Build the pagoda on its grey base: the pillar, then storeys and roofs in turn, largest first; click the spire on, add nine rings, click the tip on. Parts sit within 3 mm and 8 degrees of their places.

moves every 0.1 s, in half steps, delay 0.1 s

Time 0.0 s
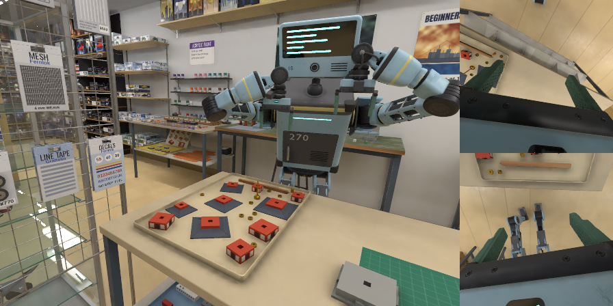C514 R552538496500600499405500532110e485518512 L620519474500600500595500468110e684500449

hold
R500494500 L500494500
R500480500e502480501 L502478501e500480503
R502462501e502462507 L500462503e502462507
R502450501497500500500e502452507 L500450503499500502500e501452508
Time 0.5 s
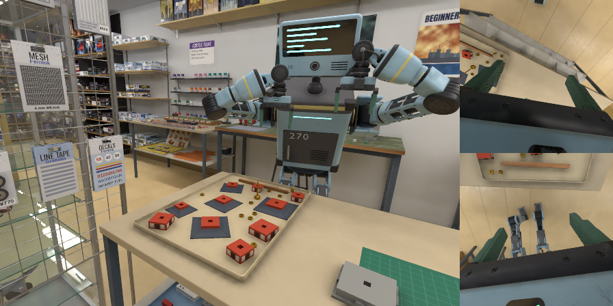C514 R552533496500600499405500532110e485514513 L620514475500600500595500468110e684496450

R499448502e503452505 L500448500e501452508
R500452500e502456507 L500454500e501454508
R501462498e501460508 L500464497e502460507
R500476497503500500500e500468510 L500476497e506468505
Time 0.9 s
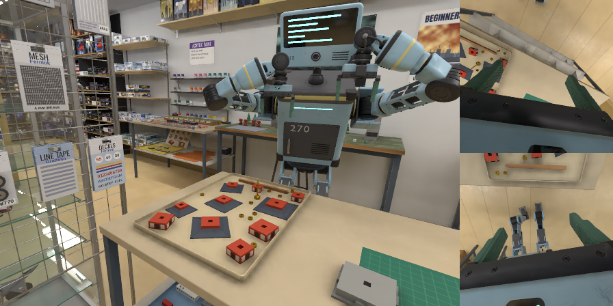C514 R552522496500600498405500532110e486504514 L620504475500600499595500468110e685486452

L500492497501500498500
R500502500
hold
hold
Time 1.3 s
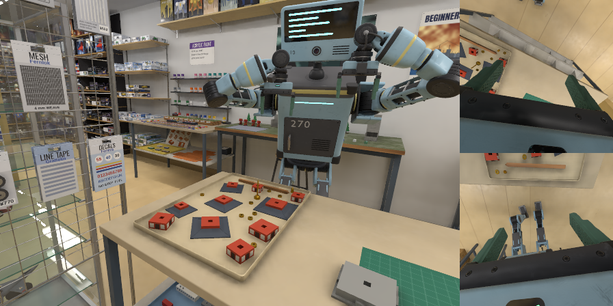C514 R552522496500600499405500532110e486502515 L620503474500600500595500468110e685484452

hold
B500500499
L500500500 B502497492
B506492480
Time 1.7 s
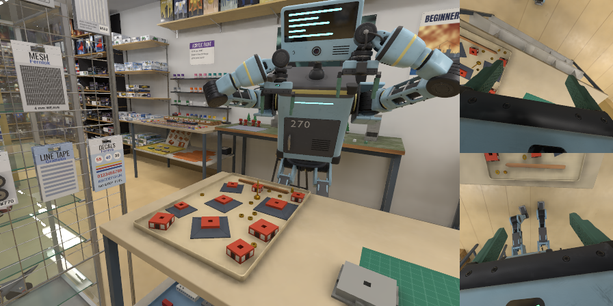C514 R552521497500600499406500533110e485502516 L620503474500600500594500467110e684484451

B509487467
B512482454
B515477444
B517474436
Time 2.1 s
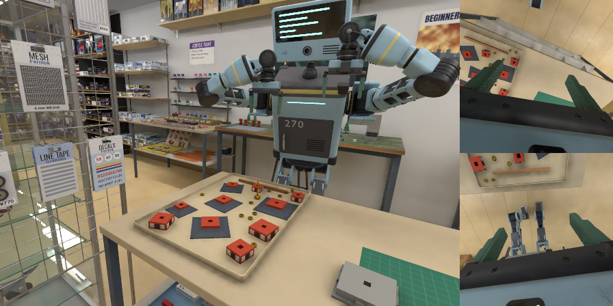C514 R534521503499600499411500545110e471502531 L599503472500600500589500455110e659484441

B518472430
B519470426
R499500502 B519470425
B519471427
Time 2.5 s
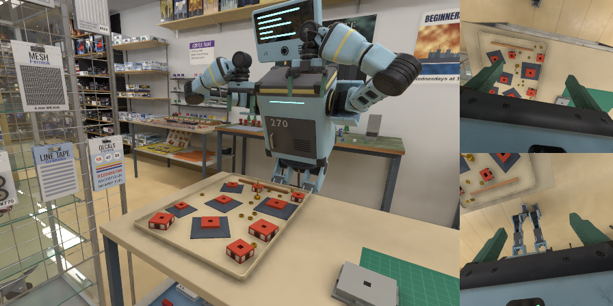C514 R507522519500600499423500564110e452502560 L563503474500600500577500436110e616484430

B518473431
B516475438
B513479446
B511483457
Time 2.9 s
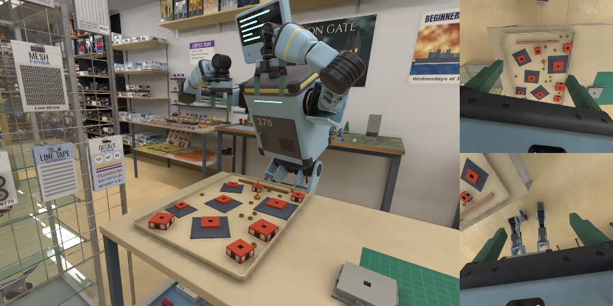C514 R487522538500600499436500577110e441502588 L534503483500600500563500423110e577484430

B508488469
B505493482
hold
hold
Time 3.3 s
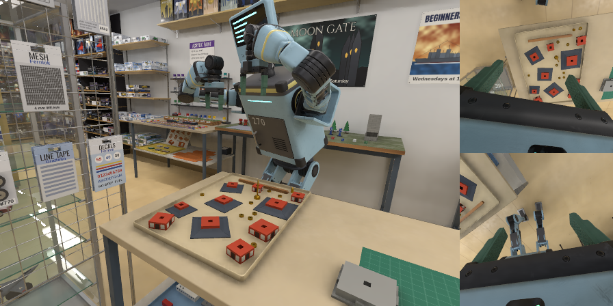C514 R482522545500600499441500581110e439502598 L525503487500600500558500419110e565484431

hold
hold
hold
hold
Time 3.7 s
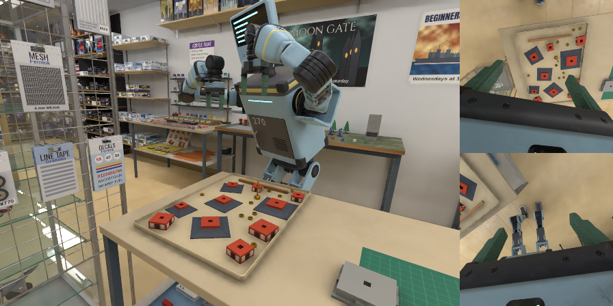C514 R482522544499600499441500581110e439502598 L525503487500600500558500419110e565484431

hold
R477500507499500502500e499486533 L492520494502508501460e511506493
R450500514496500505500e500472567 L483546489502516504460e521514486
R431500518495500506500e504466586 L476570485502524507460e535520479
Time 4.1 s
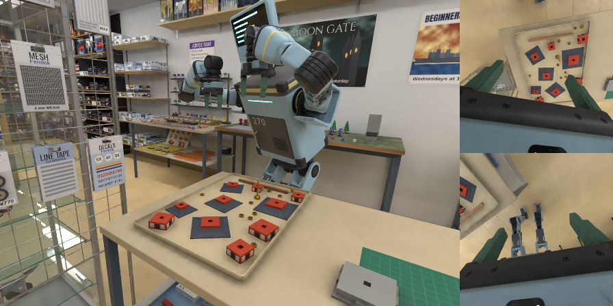C514 R477522546498600498441500581110e439499605 L524508486499600501554501416094e567486430

R420500522494500508500e509466593 L474584481504530508460e541522479
R414498523492500509500e516468591 L476594478502536510460e535542477
R414498523492500509500e520470583 L481600479501540511465e527560476
R413498522494500508500e518482569 L488600483501542511500e529564480
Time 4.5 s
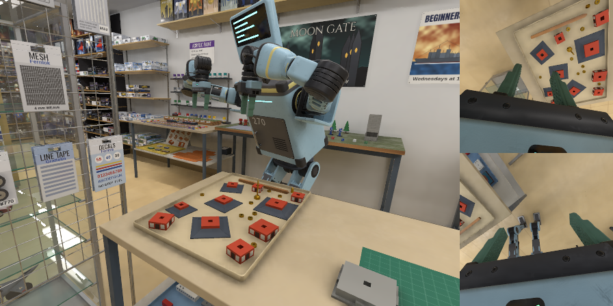C514 R458522551491599493441500581110e442492624 L518528481492600504529506405037e574494425

R415500521494500508500e514502553 L496602486501546511500
R427500520494500508500 L503602490498548512500
R443500516496502507500 L509600495497550513500
R468498507498502506500 L517596501497552513500
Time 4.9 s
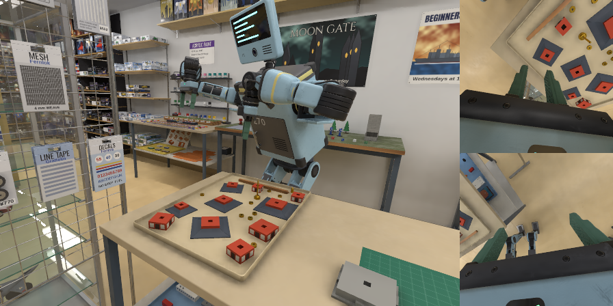C514 R442522555486599490441500581110e444494633 L519550479486599508493507400031e582509422

L523590506497552513500
R500500500 L530584511497552513500
L531578515497550513500
L525578513497538510500
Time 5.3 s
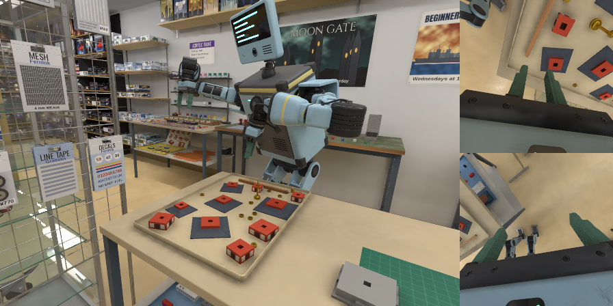C514 R441521555485598489442500581110e444494634 L525569482480597512455502411031e592520422

L518580510499526507500
L511572506
L504556501500504500500
L500530500
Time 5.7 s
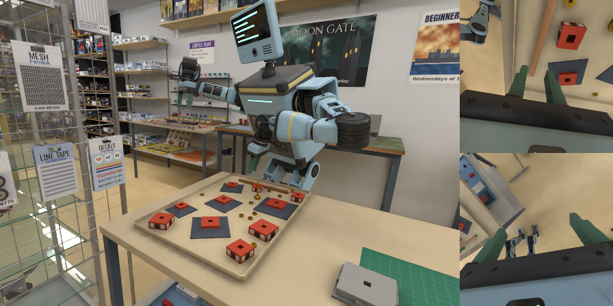C514 R441521555485598489442500581110e444494634 L527584483479597515444500417031e597527423

L500510500
hold
hold
L499518502
L497536503
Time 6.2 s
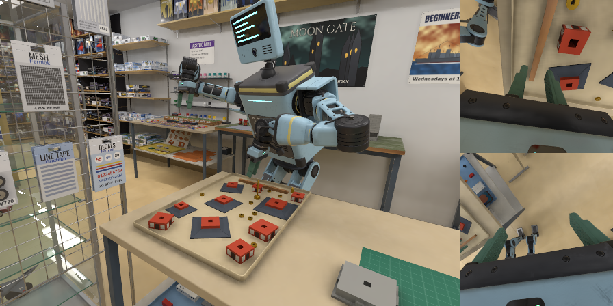C514 R441521555485598489442500581110e444494634 L527586483479597514444500417031e596529424

L499542504
L500538503
L500522500
hold
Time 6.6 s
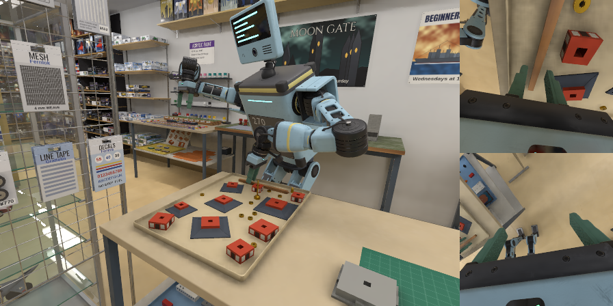C514 R441521555485598489442500581110e444494634 L527594484479597515444500417031e596533425

L500500500
hold
L500500500500500500470
hold
hold
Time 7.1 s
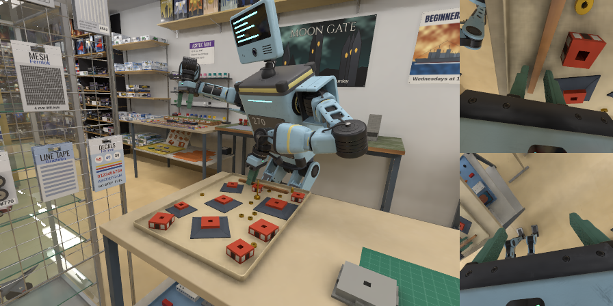C514 R441521555485598489442500581110e444494634 L527595484479597515444500417013e596533425

hold
L500496500
L501476498
L503454490497500497500
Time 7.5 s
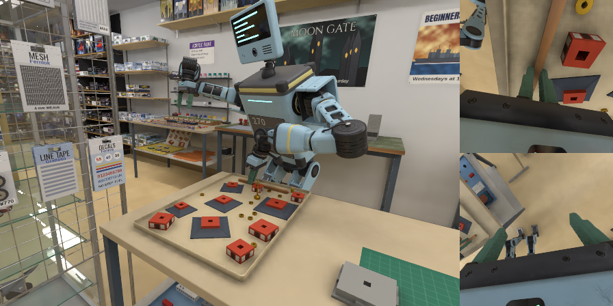C514 R441521555485598489442500581110e444494634 L527594484479597515444500417011e597532424

L511438458493500489500
L519432426488500480500
L527434401483500473500
L533438387478500469500e518444491
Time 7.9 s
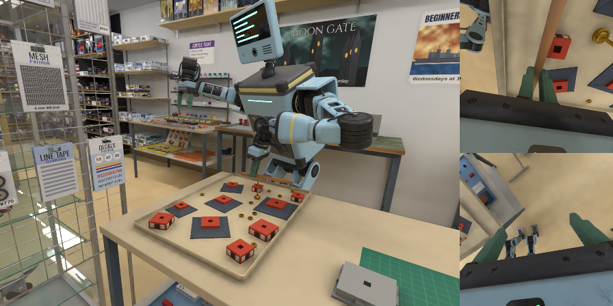C514 R441521555485598489442500581110e444494634 L530580472488599508444500417011e600522422

L534438383480500468500
L533438380480500468500
L533442380478500467500
L533446380477500468500
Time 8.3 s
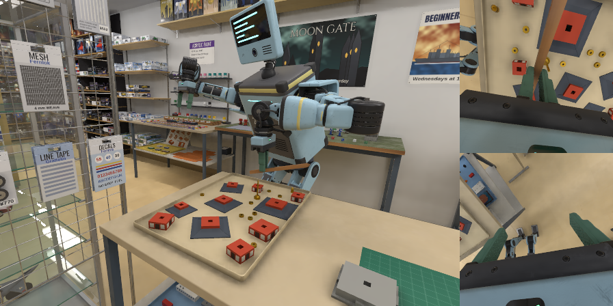C514 R441521555485598489442500581110e444494634 L537567447511599493444500417011e603513421

L533454380477500468500e498462499
L533462380477500468500e493448499
L532470382477500468500e489440501
L532478382478502467500e480442502
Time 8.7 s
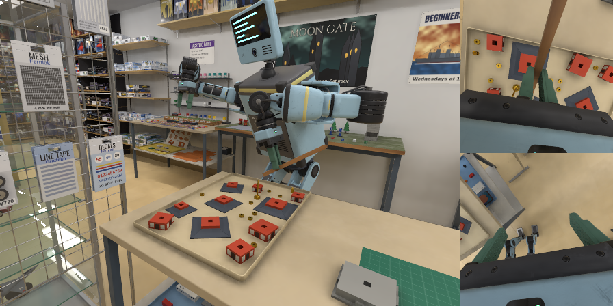C514 R441522555485598489442500581110e444494634 L544558421533591477444500417011e602503421

Re500502500 L531486380477502468500e475446505
L532496379477500468500e469468503
L532502379477500468500e469492500
L533510380477502468500e464504499
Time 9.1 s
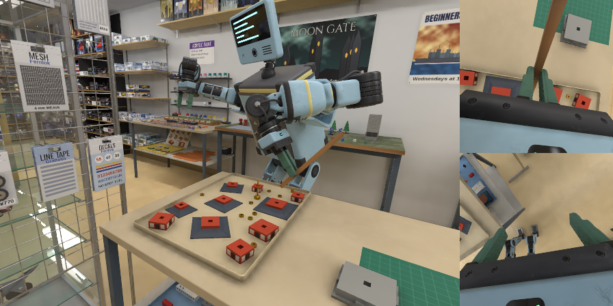C514 R441521555485598489442500581110e444494634 L551555395553576464444501417011e596496422

L532520382477502468500
L531522380476502470500
L529524382477502468500
L530524385477502468500
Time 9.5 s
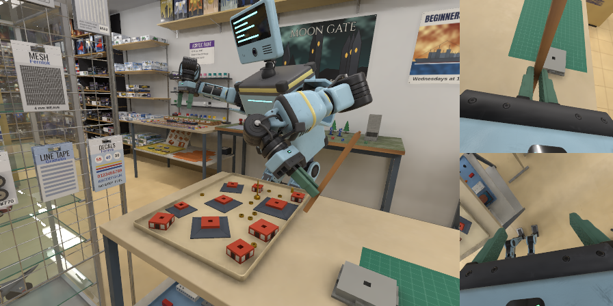C514 R441521555485598489442500581110e444494634 L558559370569556453444500417011e585501422

L524528398479504472500
L520530416482504475500e443572513
L515534435484504479500e446578518
L510540459487502484500e454576522
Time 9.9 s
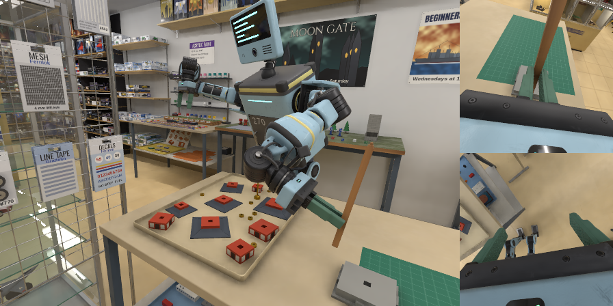C514 R441522555485598489442500581110e444494634 L562566350577534447443500418011e572516425

L505536478490502490500e465560521
L502522491495502493500e484534513
hold
hold
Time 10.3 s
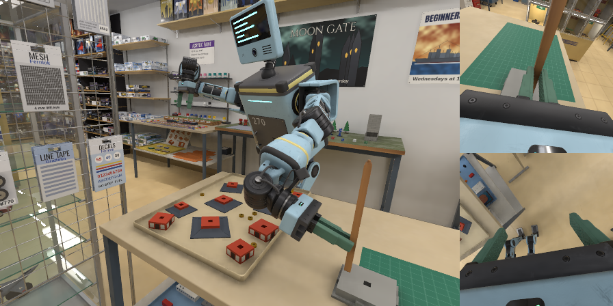C514 R441521555485598489442500581110e444494634 L563571346579526444442500418011e567524428

L517504495502500501500
L533508491503502503500
L543512489503502503500
L543514489503502503500
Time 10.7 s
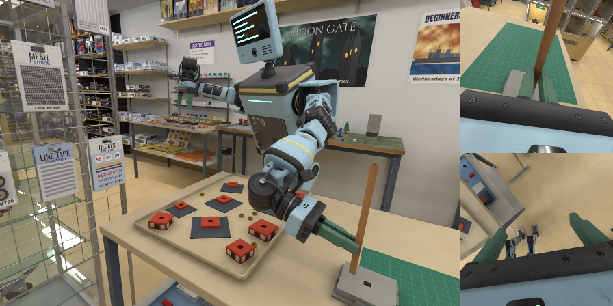C514 R441521555485598489442500581110e444494634 L568573344578528444442500419011e573523425

L530518491
L515520494502500501500
L504520498
L500516500
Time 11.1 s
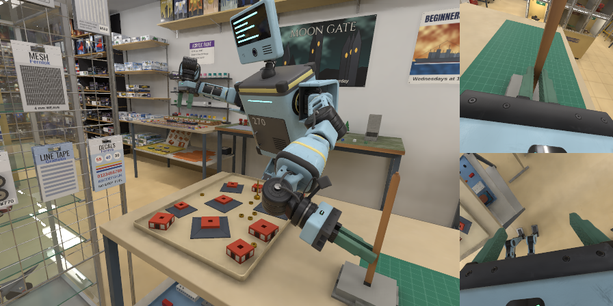C514 R441521555485598489442500581110e444494634 L573577343577529444441501419011e575524425

L502510501
hold
hold
L501500498
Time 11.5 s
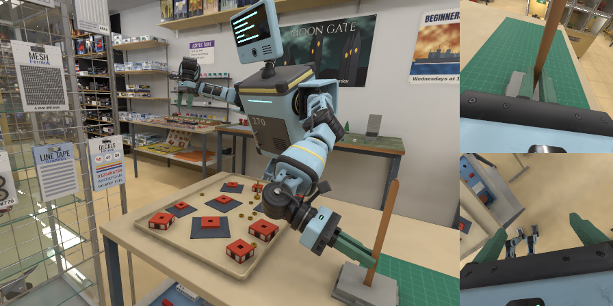C514 R441521555485598489442500581110e444494634 L573578343577530444441501419011e575525425

hold
hold
hold
L501504498
L501508498
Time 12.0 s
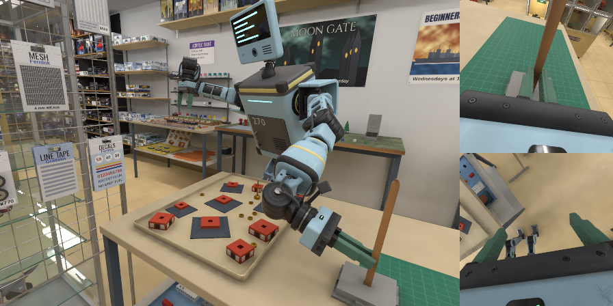C514 R441521555485598489442500581110e444494634 L573578343577530444441501419011e575526426

L501510498
L501510498
L500500500
L501496498
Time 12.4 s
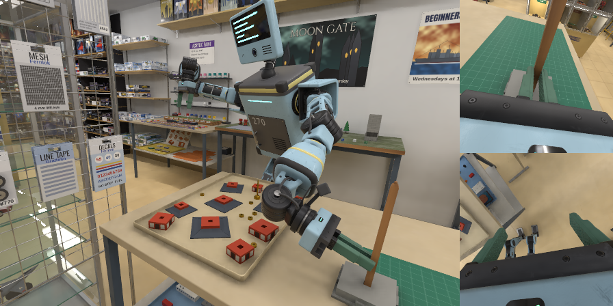C514 R441521555485598489442500581110e444494634 L573580343577530444441501419011e574527426

hold
hold
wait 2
L503500500
L503502500
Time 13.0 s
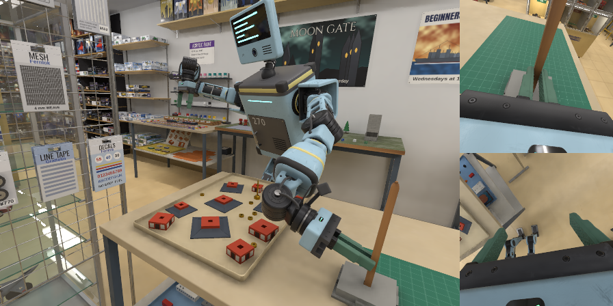C514 R441521555485598489442500581110e444494634 L573579343577530444441501419011e575526426

L503506500
L503510500
L503512500
L501510498
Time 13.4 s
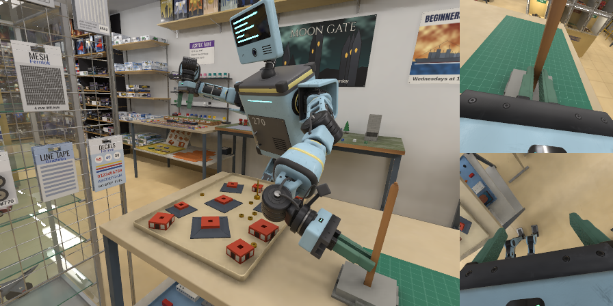C514 R441521555485598489442500581110e444494634 L573581343577530444441501419011e574528426

hold
L500500500
L501500498
hold
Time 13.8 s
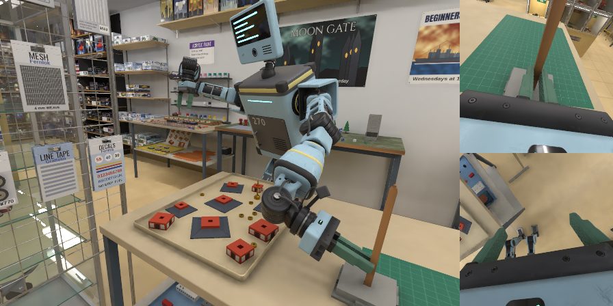C514 R441521555485598489442500581110e444494634 L573581343577530444441501419011e574528427

hold
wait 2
L501500498500500500540
L503500500498500499540
L503500500498500499540
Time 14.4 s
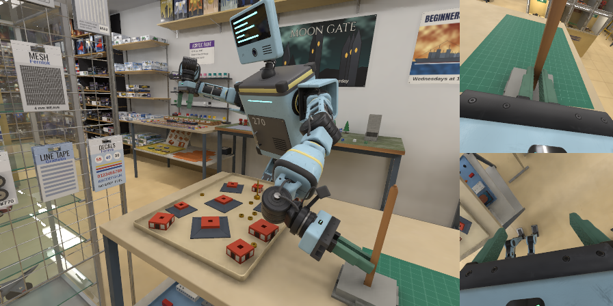C514 R441521555485598489442500581110e444494634 L573581343577530444441501419019e574528427

L500502500500500500540
L498500499500500500533
hold
L500500500
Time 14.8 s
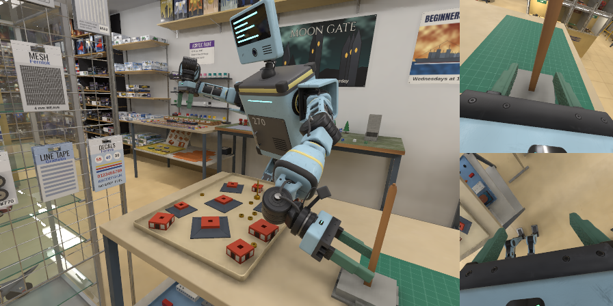C514 R441521555485598489442500581110e444494634 L574581343578529444441501419074e573528427

hold
hold
L488500508
L471500523502500501500
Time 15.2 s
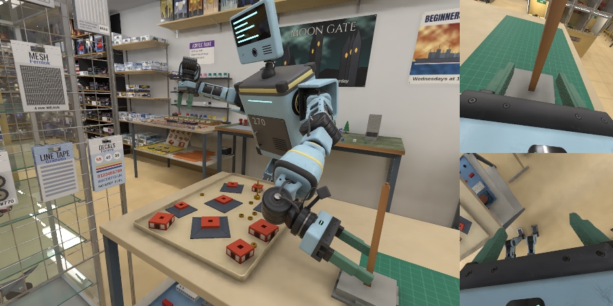C514 R441521555485598489442500581110e444494634 L573581343578529444441501419074e573528427

L451500540502502504500
L439498559505504507500
L432494571508504512500
L430492580511504514500
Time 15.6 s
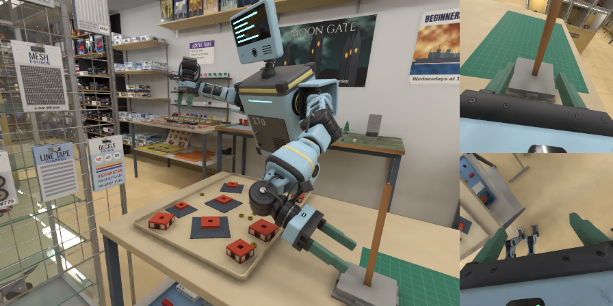C514 R441521555485598489442500581110e444494634 L562581353575534443439501420074e575523425

L430492582513506516500e505466494
L430492582513506516500e498470496
L430492582513506516500e493478499
L429494584515506517500e489486501
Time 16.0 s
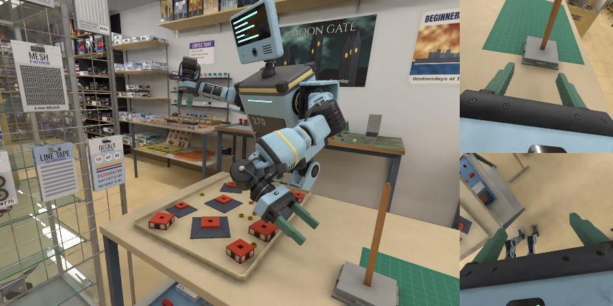C514 R441522555485598489442500581110e444494634 L547579371567547443435500424074e575517424

L429496581515506517500e479488504
L433504579514506514500
L447514562513504513500
L466530539508502509500
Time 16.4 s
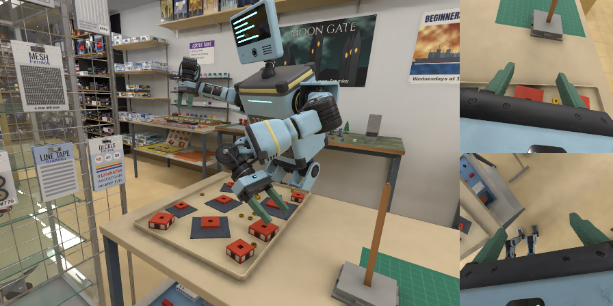C514 R441521555485598489442500581110e444494634 L532579388558560445432500427074e571516425

L485530519506502505500
hold
L500504500
hold
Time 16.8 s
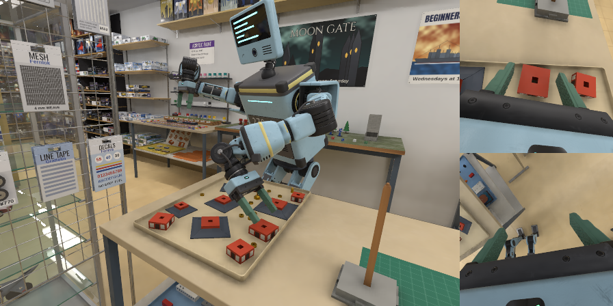C514 R441521555485598489442500581110e444494634 L529583392556564447431500428074e570517426

hold
L500512497
L499530494499500502500
L499542494
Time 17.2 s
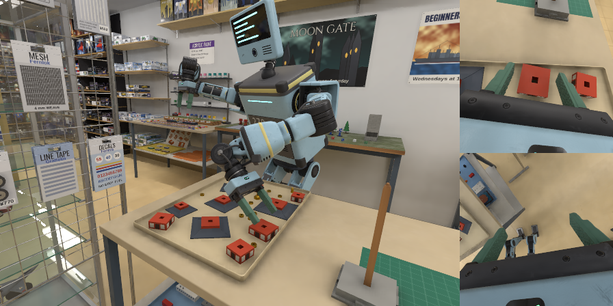C514 R441521555485598489442500581110e444494634 L529585392556564447431500428074e569519426

L498544496
L500532500
hold
hold
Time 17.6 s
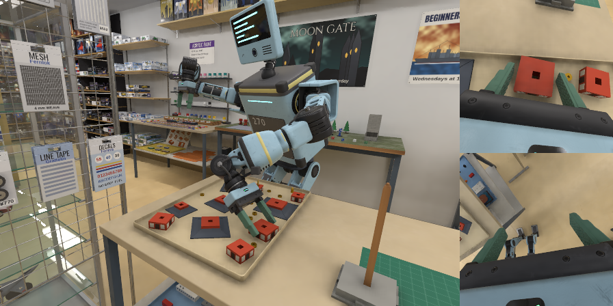C514 R441521555485598489442500581110e444494634 L529593391555564447431500428074e568523427

L500500500500500500460
L498500499500500500460
L500500500500500500460
L500500500500500500460
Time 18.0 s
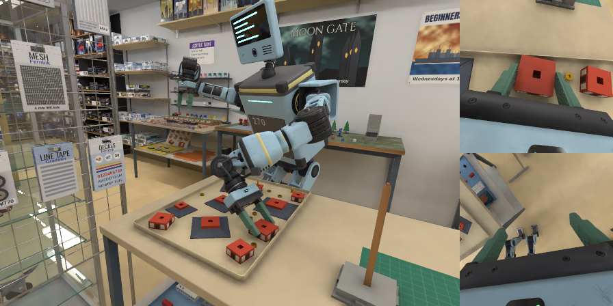C514 R441521555485598489442500581110e444494634 L529593391555564447431500428059e568523427

L500498500500500500490
L500484500500500500490
L503462497500500500490
L510440488500498500500
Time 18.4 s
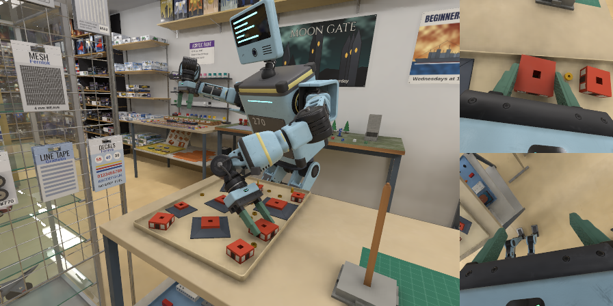C514 R441521555485598489442500581110e444494634 L529591391555564447431500428059e569521427

L522424474500496500500e527454486
L530416460500496500500
L539416449500494500500
L544418446500494500500
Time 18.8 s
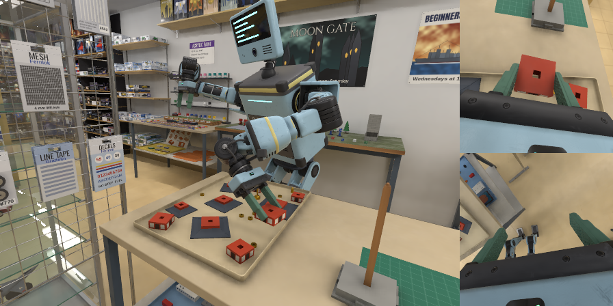C514 R441521555485598489442500581110e444494634 L534574384556564448433500426059e577511423

L543416445500494500500
L543418445498494499500
L543418445498494499500
L541418446500494500500e524460499
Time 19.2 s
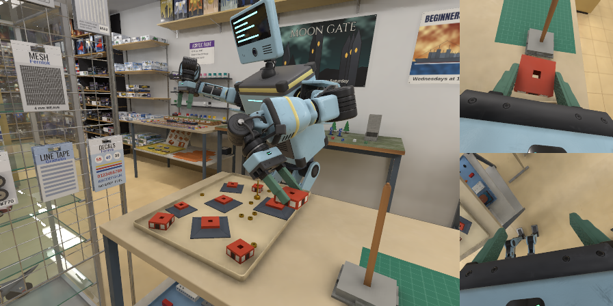C514 R441521555485598489442500581110e444494634 L543556372559564451436500423059e584504422

L541418446500494500500
L544422446500494500500
L547430445500494500500
L545448451
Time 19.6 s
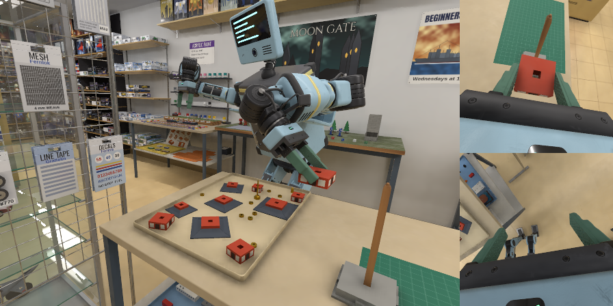C514 R441521555485598489442500581110e444494634 L553538360561565454440500420059e588497422

L540470460498498499500
L527488476
L513496490
hold
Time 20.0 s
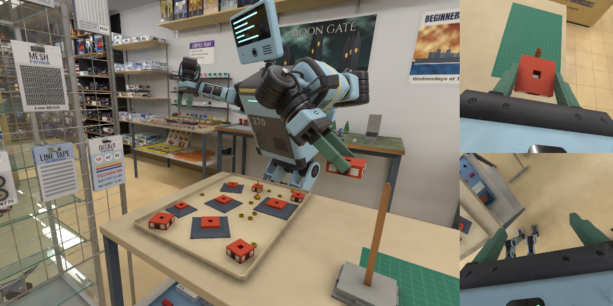C514 R441521555485598489442500581110e444494634 L560532353562564455441500419059e590496422

hold
L501500498
L517500485
L536500472
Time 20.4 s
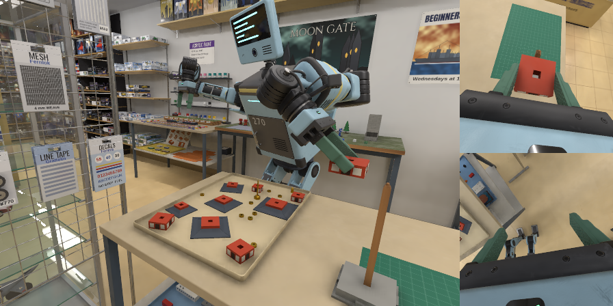C514 R441521555485598489442500581110e444494634 L562532351562564455441500419059e591496422

L548502464
L552502462
L541508469
L526514480
